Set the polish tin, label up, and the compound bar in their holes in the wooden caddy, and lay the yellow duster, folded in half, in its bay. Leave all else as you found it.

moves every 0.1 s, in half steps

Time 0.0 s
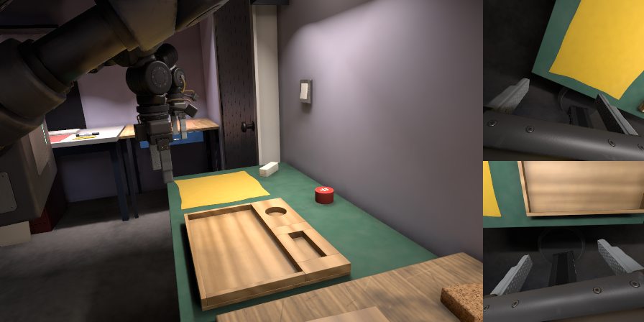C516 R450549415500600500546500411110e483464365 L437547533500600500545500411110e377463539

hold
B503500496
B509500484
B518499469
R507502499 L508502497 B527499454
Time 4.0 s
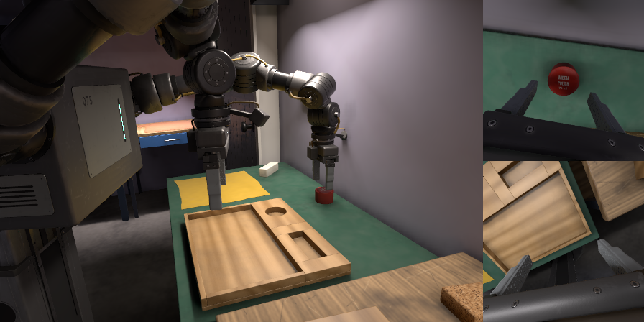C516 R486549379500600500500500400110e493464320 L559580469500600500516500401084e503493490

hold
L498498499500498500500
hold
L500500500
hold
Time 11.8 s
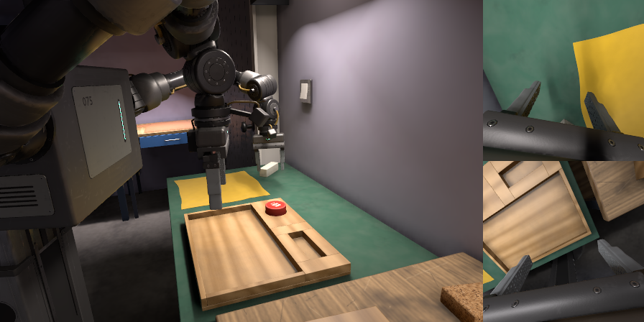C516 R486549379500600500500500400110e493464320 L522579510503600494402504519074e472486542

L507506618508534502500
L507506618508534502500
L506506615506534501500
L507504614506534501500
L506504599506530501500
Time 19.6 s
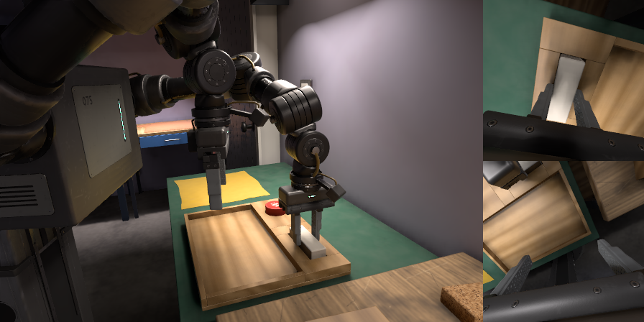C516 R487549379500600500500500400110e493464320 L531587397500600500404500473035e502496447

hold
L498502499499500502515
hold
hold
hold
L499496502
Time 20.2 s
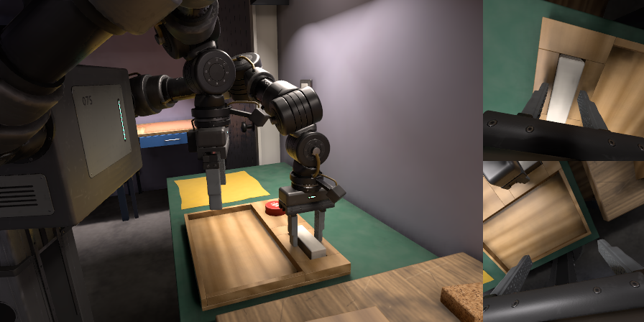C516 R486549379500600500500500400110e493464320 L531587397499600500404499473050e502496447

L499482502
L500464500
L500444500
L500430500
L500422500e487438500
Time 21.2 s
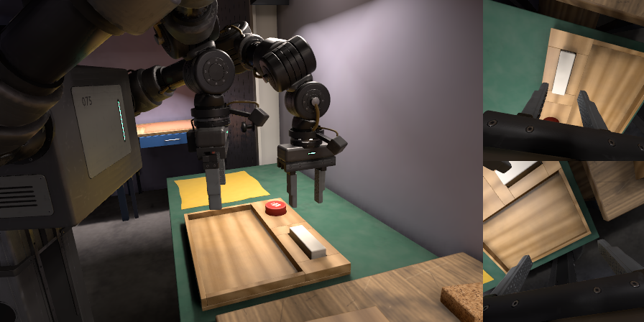C516 R486549379500600500500500400110e493464320 L531564397500600500404500473050e498478448

hold
hold
hold
B500500503
B500500512
L499500502 B500500525
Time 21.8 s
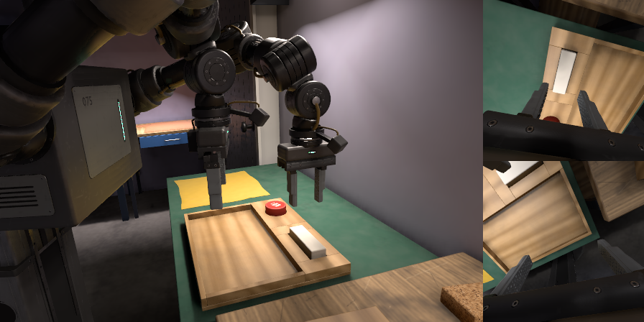C516 R487549380500600500501500400110e494464321 L531563399499600500404499472050e498478449

B500500539
L499498506 B500500550
R500500504 B500500560
R500500504 L500498504 B500500568
B500500573
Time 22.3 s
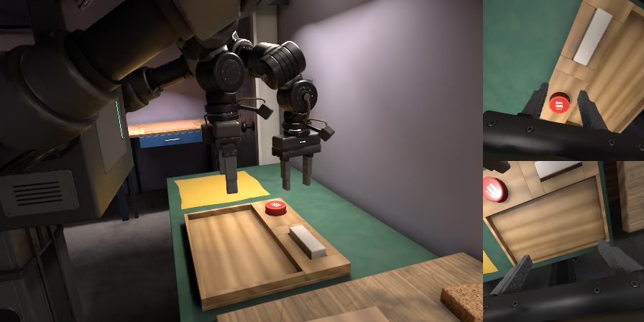C516 R490549396500600500518500402110e508464342 L530563422499600500410499456050e488478469

B500500576
B500500576
B500500574
L498500499 B500500570
B500500563
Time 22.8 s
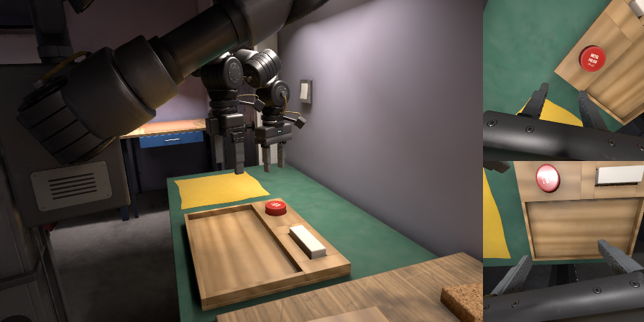C516 R489549424500600500544500410110e522464376 L521563460500600499426499433050e467478493

B500500554
B500500544
L502500496 B500500532
R500500496 B500500518
hold
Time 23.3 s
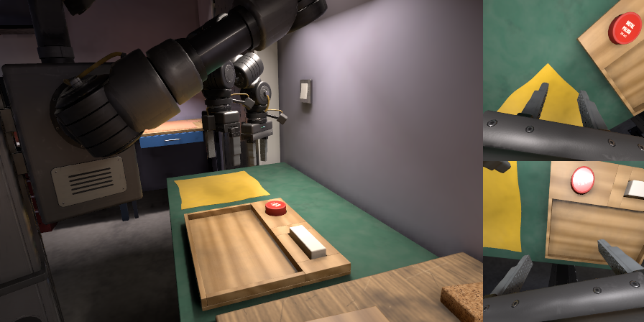C516 R485549440500600500559500419110e525464396 L510563481500600499438499421050e454478502

L500500496
R501498498
hold
hold
hold
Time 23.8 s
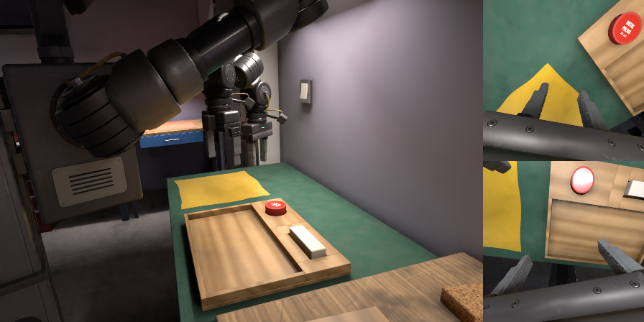C516 R485549439500600500559500419110e525464395 L510563480500600499438499421050e454478502

hold
L501498498
hold
hold
hold
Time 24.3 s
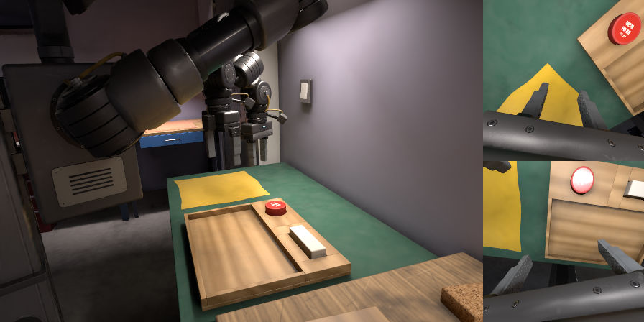C516 R485549439500600500559500419110e525464395 L510563480500600499438499421050e454478502

R498510513500516500460e490490511 L486504520500506500500
R497522528500534500460e484492528 L470510541500512500500
R496536547500554500460e485510546 L452518568500518500500
R493544562500568500460 L440524584500522500500
R492550568500578500473 L432526594500524500500
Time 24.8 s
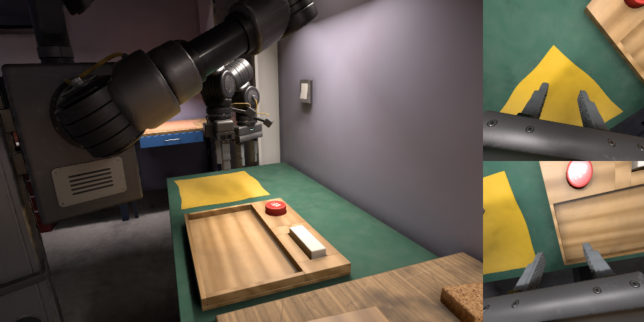C516 R484555447500600500529500404063e522465403 L502566492500600500430500429050e447477515

R495552567500580500500 L432526594500526500500
R494552564500580500500 L431526593500526500500
R494552564501580498500e476534560 L430526594500526500500e434500577
R493552566501580498500e470524559 L430524594500526500500e433498569
R494552569503580499500e472532555 L430524594500526500500e432502564
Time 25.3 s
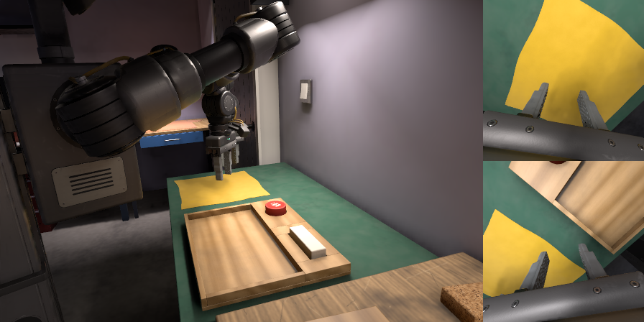C516 R482569466500600499455499411050e517475419 L482574517500600500414500448050e431478535

R492552568503580499500 L432528594500524500500e433508560
R494552564500580500500 L433534592500524500500
R497550563500578500500 L438538587500524500500e433528556
R496548561503574499500 L439538581500522500500e435538552
R495538549503558499500 L450532567502518501500
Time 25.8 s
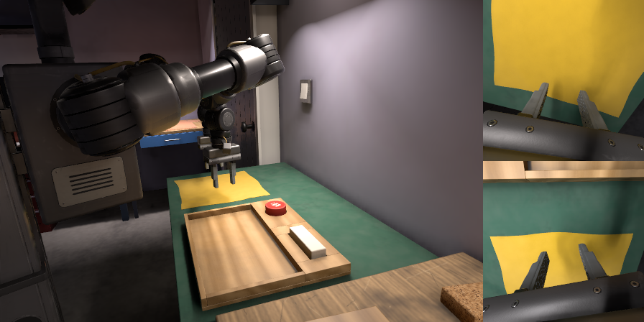C516 R481582482500600500409499458050e510488432 L466583539500600499406500467050e414483550

R496526534501542498500 L465522547502512501500
R498514517501522498500 L482510522
R500504504 L495502506500502500500
hold
hold
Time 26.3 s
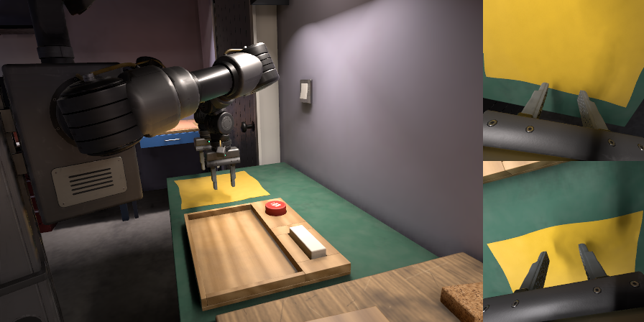C516 R480585485500600500404500471050e508492436 L463585544500600500404500471050e409486553

hold
R503514495 L500514496
R505528489 L502528492
R505538489499500502500 L502538492502500501500
R504536493 L503538495
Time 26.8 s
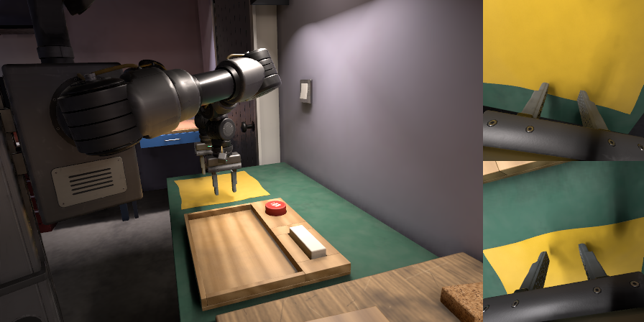C516 R481590483500600500404500471050e509495435 L463590542500600500404500471050e411489553

R502534496 L502534496
R500526500 L500526500
R497516501 L498516499
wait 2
L500502500
hold
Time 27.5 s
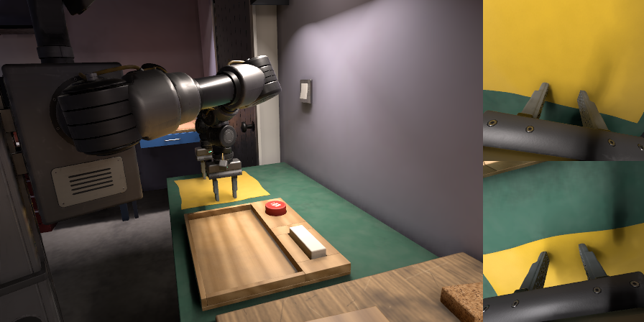C516 R481595483500600500404500471050e509499436 L463594542500600501404500471050e412492553

R500502500500500500490 L500504500500500500490
R500504500502500501490 L500506500500500500490
R500506500500500500490 L500508500500500500490
R501506498500500500490 L500508500497500501490
R503506499500500500490 L500508500497500501490
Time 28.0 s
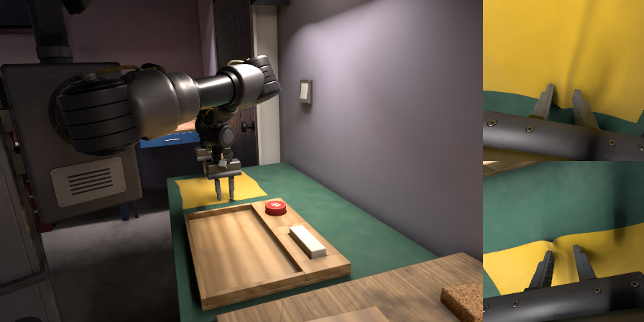C516 R481595483500600500404500471032e509500436 L463594542500600501404500471032e412493553

R503506499499500502490 L499508502500500500490
R503506499499500502490 L497508501500500500490
R502506501500500500490 L497508501499500502490
R500506500500500500490 L499508502499500502490
R500506500500500500492 L499508502500500500493
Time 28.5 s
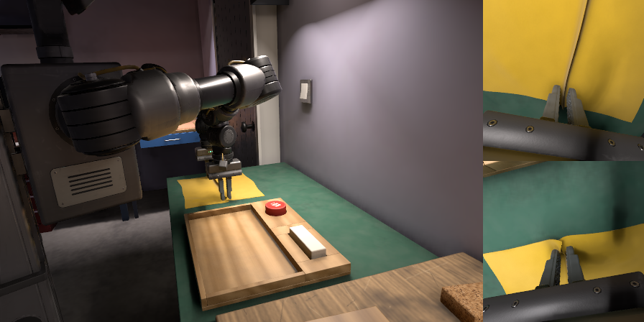C516 R481595483500600501404500471007e509500435 L463594542500600501404500471008e412493553

R500506500500500500494 L497508501500500500493
hold
hold
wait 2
R503484499 L499486502
R503458499 L500460500
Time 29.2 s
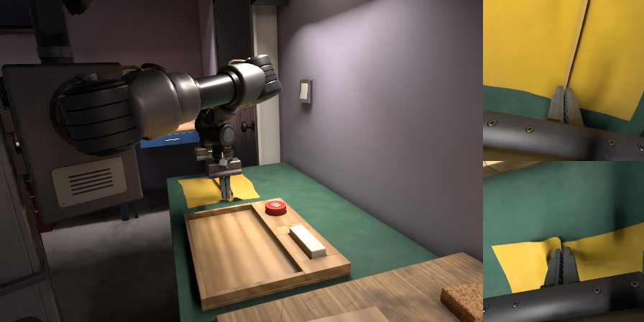C516 R481593483500600501404500471003e509499435 L463593542500600500404500471003e412492553

R500426500 L502426501500500500495e484446496
R496406498 L499404497e481434493
R497396496e487408487 L498394499e480430490
R501396498e481404484 L498396499e480434487
R502396501 L500396500e481436484
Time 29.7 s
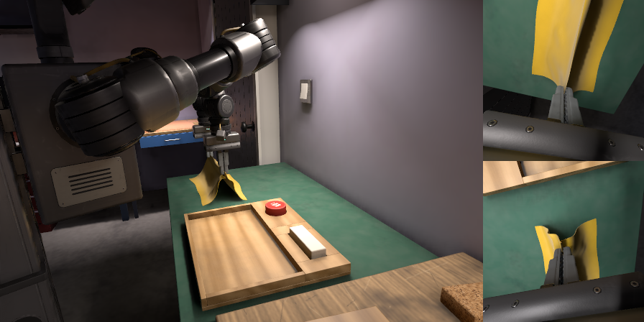C516 R481569483500600501404500471003e508480432 L463569542501600501404501471002e407477551

R500396500e480418478 L500398500e482438482
R501396498e472412477 L502396501e483440480
R499402497e471422478 L500402500e487444478
R499422497e477446484 L498420499e490454479
R500444500 L500444500
